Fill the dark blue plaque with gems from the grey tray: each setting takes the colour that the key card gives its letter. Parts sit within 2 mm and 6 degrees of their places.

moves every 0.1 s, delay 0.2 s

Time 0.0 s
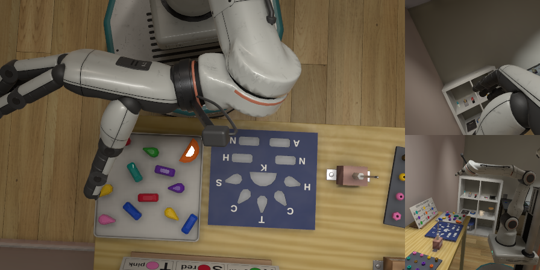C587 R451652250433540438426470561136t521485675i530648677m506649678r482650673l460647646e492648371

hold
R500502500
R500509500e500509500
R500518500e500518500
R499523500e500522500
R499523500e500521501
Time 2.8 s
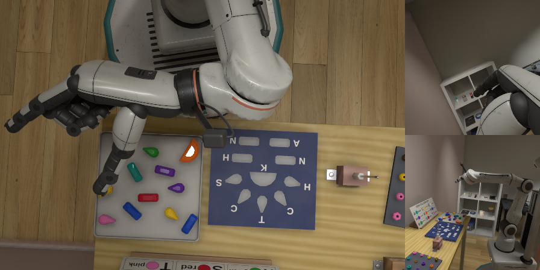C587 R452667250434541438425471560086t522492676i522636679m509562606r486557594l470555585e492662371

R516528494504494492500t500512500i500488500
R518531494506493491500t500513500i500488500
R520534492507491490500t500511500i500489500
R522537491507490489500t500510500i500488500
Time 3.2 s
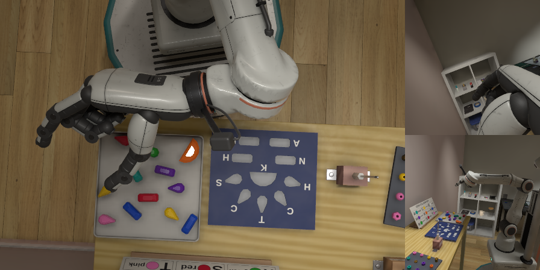C587 R458677247442550436420475554062t522508677i522622678m509562606r486557594l470555584e491662372

R523539491508490489500t500510500i500488500
R523540491509490489500t500509500i500489500
R523541490510489489500t500509500i500495500
R523541490510489489500t500501500i500497500
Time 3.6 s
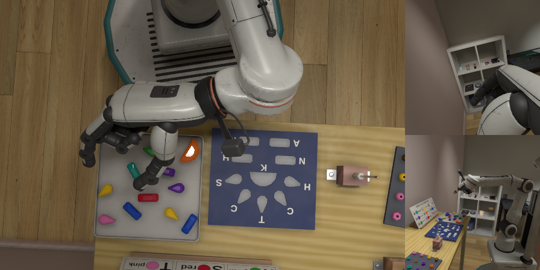C587 R468694243459564435410483541041t522522677i522607678m509562606r486557594l470555584e490662372

R521541490510489490500t500513498i501484497m500500497r500501497l500501498
R519538491509490492500t499502500i499498500m500501500r500500501l501500500
R517537492509491493500t500507499i500494499m500501500r501500500
R514534494507492494500t500497501i499508501m500500502r500500502l500499501
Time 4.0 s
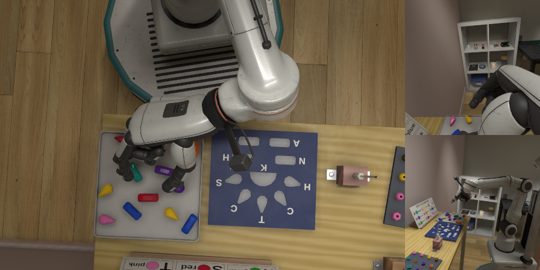C587 R479713239478577440404492525029t522530676i522599678m509561605r486557593l470556584e491662370

R511531495506493495500
R508526496504495497500
R505522497503497498500t500499500
R502515499
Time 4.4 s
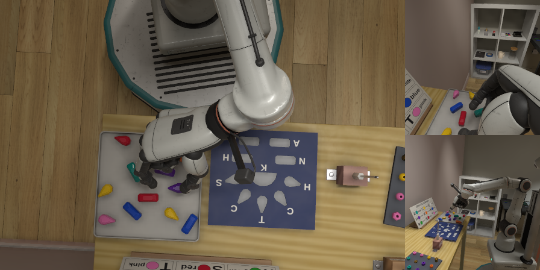C587 R487728236491585447401498514026t521533676i522599678m509562605r486557594l469555584e492661366

R500510501
R499504501
hold
hold
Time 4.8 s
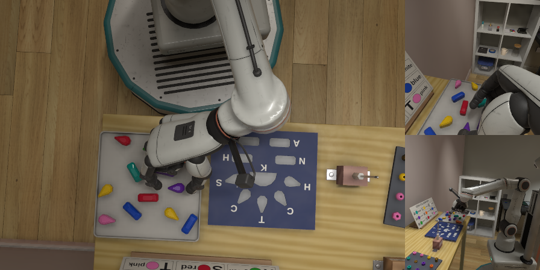C587 R488736236494586449401499511027t521532676i522601678m509562606r486557594l469555584e493661364

hold
hold
R501503499t500501500i500499500
R501507498500499500500t500503500i500498500m500500499r500500499
R501512498t501509499i501492499m500500496r500500497l501501498
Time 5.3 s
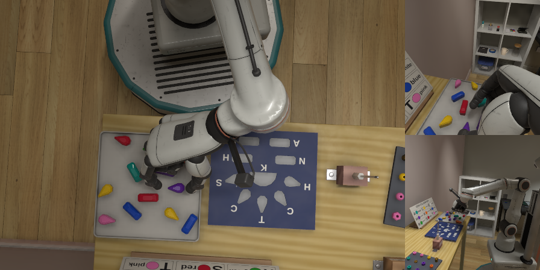C587 R488736236494586449401500511027t521532676i522601678m509562606r486557594l469555584e493661365

R501514498500499499500t500502500i500498500m500501500r500500499l501500500
R501515499t499498500i499501500m500500501r500500501
R501513500
R500511500
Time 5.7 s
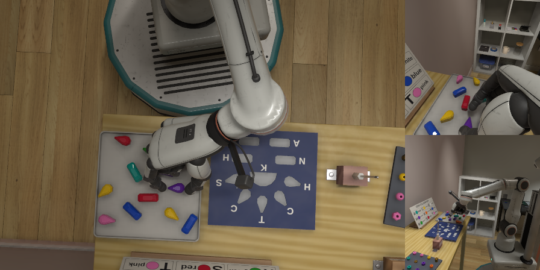C587 R489741235495586449400500510020t522537676i522597678m509562604r486557592l470555584e493660363

R500508500t500499500
R499506500
R500503500
R500502500
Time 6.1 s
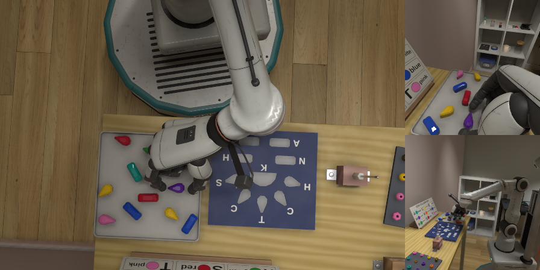C587 R489746235495586449400500510025t521534676i521599678m509562605r486557594l470555584e494660361

R500501501
hold
hold
hold
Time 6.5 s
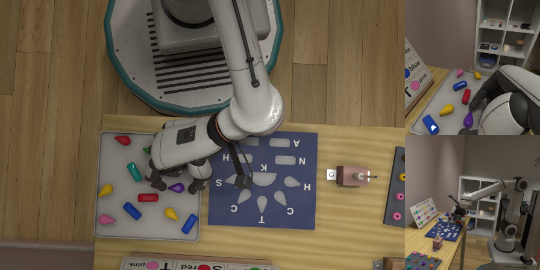C587 R489747235495586449400500510025t521534676i521599678m509562605r486557594l470555584e494660361

R499500500
R499501500
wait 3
R500501500
hold
R500501500
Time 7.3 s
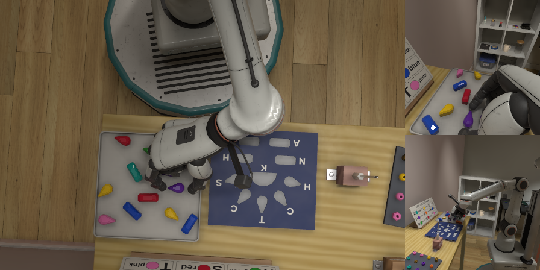C587 R489747235495586449400500510025t521534676i521599678m509562605r486557594l470555584e494660361

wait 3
R499500501
R499501501
hold
hold
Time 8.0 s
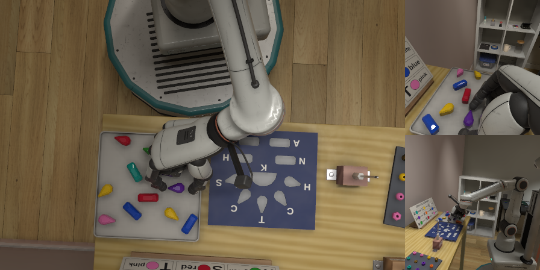C587 R489748235495586449400500510025t521534676i521599678m509562605r486557594l470555584e494660360

R499500500t500502500i500499500
R498500500t500503500i500497500m500500499r500500499
R498500500t501507499i501494499m500500496r500500496l500501497
Rt501509498i501491498m500500495l501501496
R499499500m500500495r500500496
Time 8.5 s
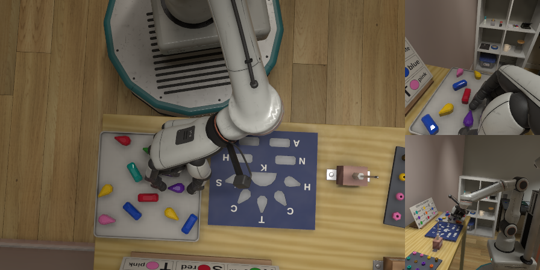C587 R489748235495586449400500510022t521536676i522597678m509561604r486557593l470555584e494660360

Rt500505499i500495499m500500495r500500496l501501496
Rm500500496r500500496
Rm500500496r500501496l501501497
Rt500506499i501495499m500500496r500501496l500501497
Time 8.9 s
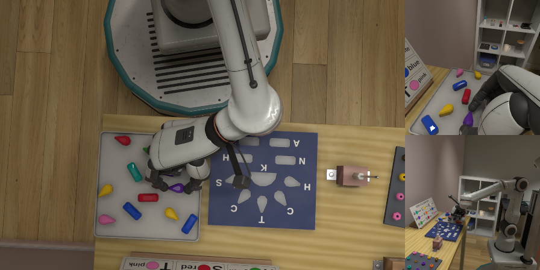C587 R488748234495586449400500510016t522540675i522593677m509562598r486557588l470556579e494660360

Rm500500496r500501496l500501497
Rm500500496r499501496l500501497
Ri500494499m500501497r499501497l500501497
Rr499501497
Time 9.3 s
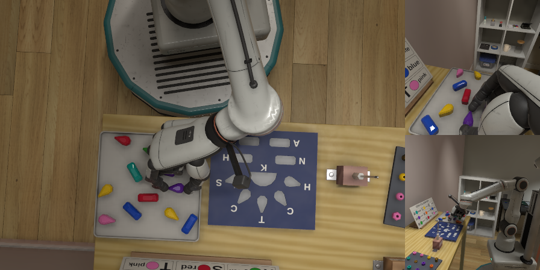C587 R488748234495586449400500510015t522541675i522593677m509562593r486558583l470558575e494660360

R500497500m500502498r500502498l500501498
R500493500t500506499l500501499
R499488500
R499485500
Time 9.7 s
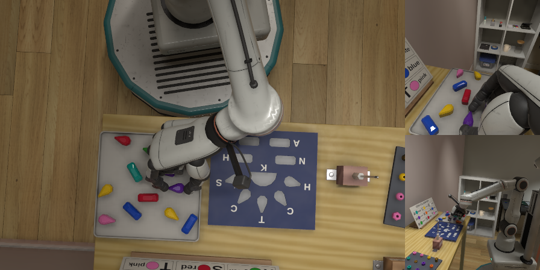C587 R488747234495586449400500510016t522540676i522592677m509563589r486560580l469559572e494660361

R500484501500497500500
R500485501500494500500
R501487501500490501500
R502491501500486501500
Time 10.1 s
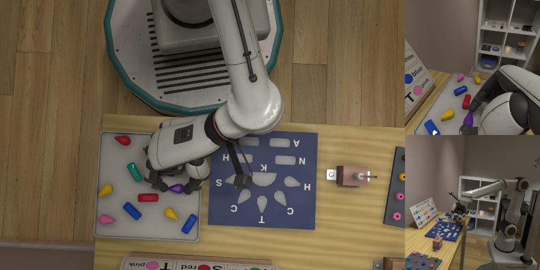C587 R489741234497586449400500507016t522541676i522592677m509564589r486560580l469560572e493660363

R503495501500483500500
R504498500499481499500
R506500500499480500500
R508500501500480500500
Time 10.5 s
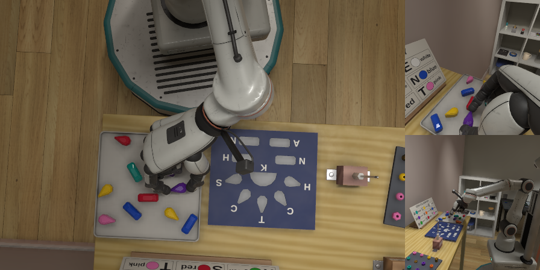C587 R490738235508586450401500485016t522541676i522592677m509564589r486560580l469560572e491662372

R509499501500481500500
R510499500500481500500
R511500500500482500500
R508499500499487499500
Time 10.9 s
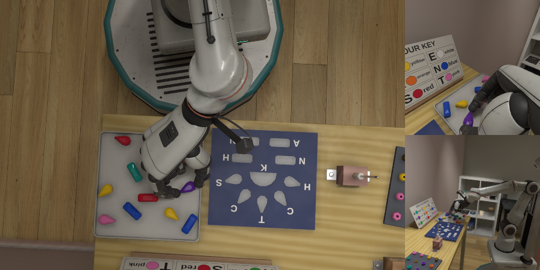C587 R495738235522586454410500457016t522541676i522592677m509564589r486560580l469560572e491664381

hold
hold
hold
hold
